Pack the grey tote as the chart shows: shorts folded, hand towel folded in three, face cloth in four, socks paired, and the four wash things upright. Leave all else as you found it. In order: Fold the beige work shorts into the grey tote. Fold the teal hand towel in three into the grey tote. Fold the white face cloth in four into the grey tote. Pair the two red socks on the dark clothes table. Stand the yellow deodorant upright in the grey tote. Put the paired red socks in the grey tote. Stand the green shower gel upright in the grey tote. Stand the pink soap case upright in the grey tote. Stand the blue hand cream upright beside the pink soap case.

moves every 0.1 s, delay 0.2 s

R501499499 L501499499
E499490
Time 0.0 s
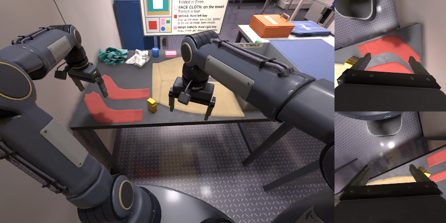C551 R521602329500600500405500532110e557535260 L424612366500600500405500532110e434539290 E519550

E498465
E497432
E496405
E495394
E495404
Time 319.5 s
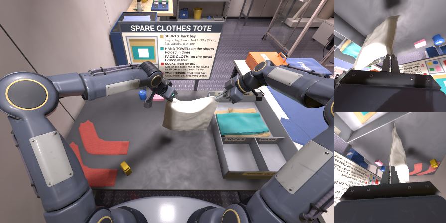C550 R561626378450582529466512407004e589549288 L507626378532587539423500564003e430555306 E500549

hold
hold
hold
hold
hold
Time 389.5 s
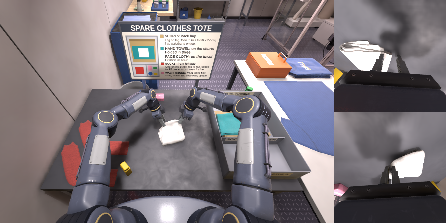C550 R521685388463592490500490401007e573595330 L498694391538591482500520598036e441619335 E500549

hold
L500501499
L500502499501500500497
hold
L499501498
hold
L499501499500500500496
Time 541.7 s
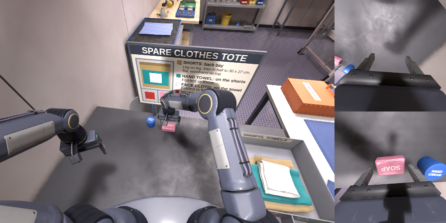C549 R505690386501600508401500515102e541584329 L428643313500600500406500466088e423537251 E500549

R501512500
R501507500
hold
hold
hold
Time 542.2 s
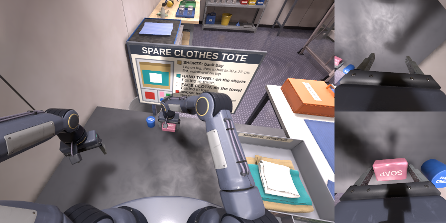C549 R506695386501600509401500515102e540588330 L428643313500600500406500466088e423537251 E500549

hold
R500500499500500500496
hold
R501499499
hold
R501499499
R501500499500500500496
hold
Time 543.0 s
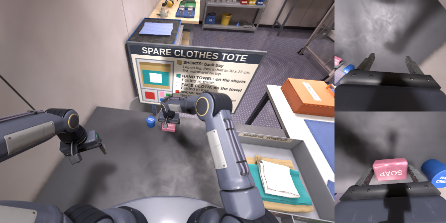C549 R506695386501600509401500515098e540588330 L428643313500600500406500466088e423537251 E500549

R500499499500500500496
hold
R500499499500500500496
R501499499
R501499499500500500496
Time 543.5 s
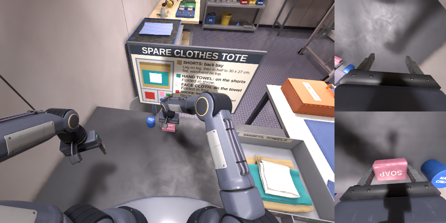C549 R505696386502600508401500515086e539588330 L428643313500600500406500466088e423537251 E500549

hold
hold
hold
R501499499501500500496
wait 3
R500485498
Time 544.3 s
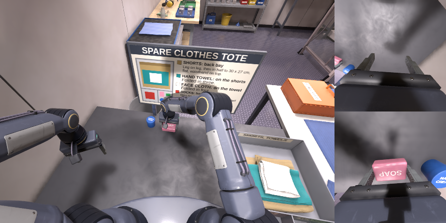C549 R506695386502600509401500515085e539588330 L428643313500600500406500466088e423537251 E500549

R501471496
R503464493500502501500
R507467490499504500500
R511469487499504500500
R516471485500504500500
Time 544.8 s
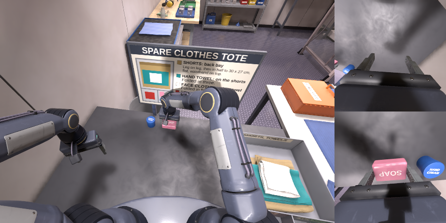C549 R506684384501600509401500517085e541581327 L428643313500600500406500466088e423537251 E500549

R519475483500504500500
R521478483500504500500
R522482484500505500500e518481487
R525484484500507500500
R528487484499508500500
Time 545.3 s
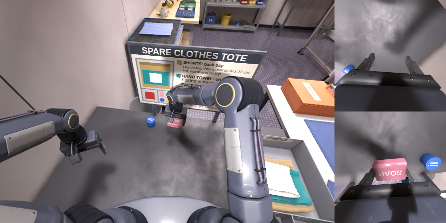C549 R515671376502600509403500524085e548566320 L428643313500600500406500466088e423537251 E500549

R532487483499508500500
R535488483500508500500
R536489483500508500500
R538490482500507500500
R539491482500507500500
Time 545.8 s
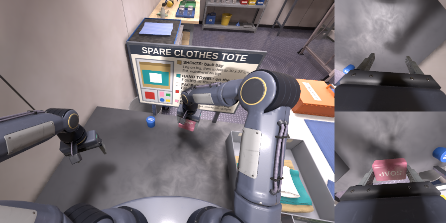C549 R532664368503600508408500538085e558556311 L427643313500600500406500466088e423537251 E500549

R539492482500508500500
R538493481499508500500
R538494480499508499500
R537495480500508499500
R536497479500509500500
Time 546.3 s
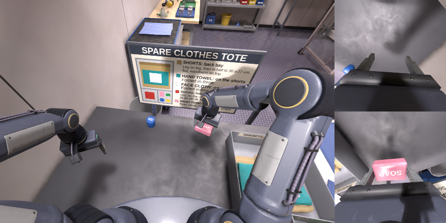C549 R552660358504600507414500551085e569549301 L427643313500600500406500466088e423537251 E500549

R536498477500510500500
R536498477500510500500
R535498477500510500500
R536498475500510500500
R534498475500509500500
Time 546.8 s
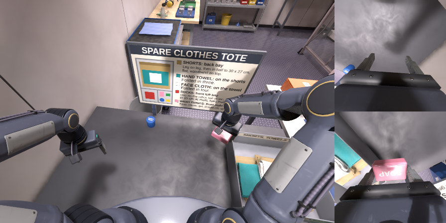C549 R572659347505600507424500565085e576545290 L427643313500600500406500466088e423537251 E500549

R521498484
R507499494499502499500
hold
R499499500500500500500
hold
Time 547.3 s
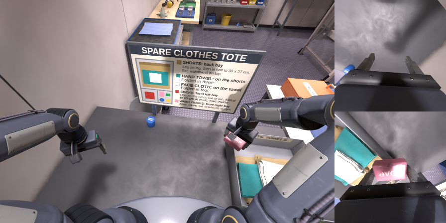C549 R583659339507600506432500573085e580543283 L427643314500600500406500466088e423537251 E500549

hold
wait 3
R499499499
hold
hold
hold
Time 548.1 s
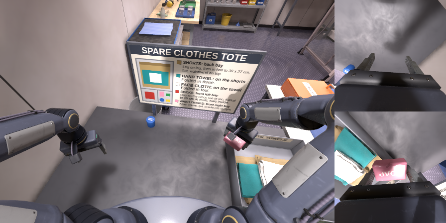C549 R583659339506600506432500573085e580543283 L427643314500600500406500466088e423537251 E500549

R515499487500504500500
R530498476500509500500
R536498471501510500500
R535498471500510500500
R532498471500510500500
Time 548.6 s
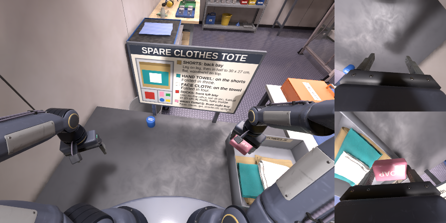C549 R591659333507600506438500578085e582542279 L427643314500600500406500466088e423537251 E500549

R532499470500511500500
R529499470500510499500
R527499469500510499500
R525499469500510500500
R523499468499510500500
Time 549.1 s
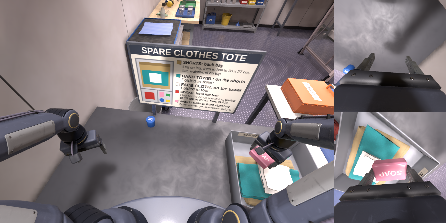C549 R608658317508600505454500589085e585540269 L427643314500600500406500466088e423537251 E500549

R521499467499510500500
R519499466500510500500
R518499464500510500500
R517500462500510500500
R516501459500510500500
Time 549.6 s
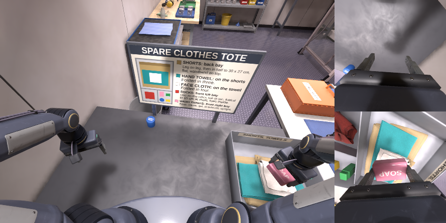C549 R619658300508600503471500596085e585539261 L427643314500600500406500466088e423537251 E500549

R514501460500510499500
R513501459500510499500
R512501459500510500500
R511501460499510500500
R509502462499510500500
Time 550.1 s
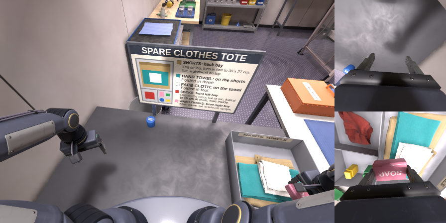C549 R628659278509600501490499599085e583537255 L427643314500600500406500466088e423537251 E500549

R507503464500510500500
R505504468500510500500
R504506471500508500500
R503511473499506500500
R502516475499505500500
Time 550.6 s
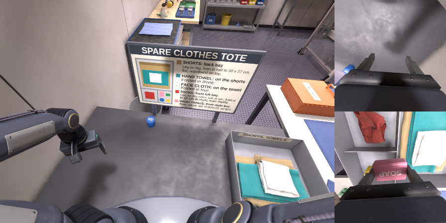C549 R632661260509600500508500600085e583537254 L427643314500600500406500466088e423537251 E500549

R501518479500504500500
R500512486
hold
hold
hold
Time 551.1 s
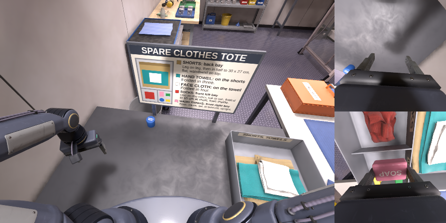C549 R632669249508600499515500599085e591541260 L427643314500600500406500466088e422537251 E500549

hold
R500510500
R499520500
R499525500
R499526500
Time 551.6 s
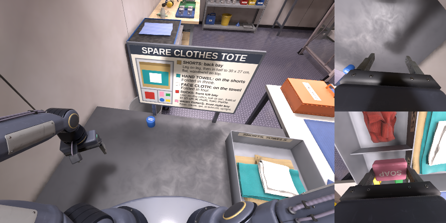C549 R632671250508600499515500599085e593542261 L427643314500600500406500466088e423537252 E500549

R499528499
R499530499
R499528499
R499524500
R500517500
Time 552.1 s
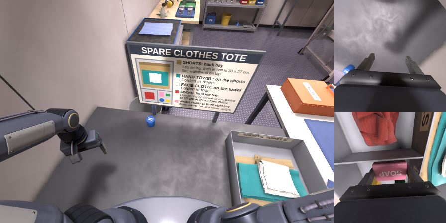C549 R632687250508600499515500599085e607552261 L427643314500600500406500466088e422537251 E500549

R500511500
R499505499
R499502499
hold
hold
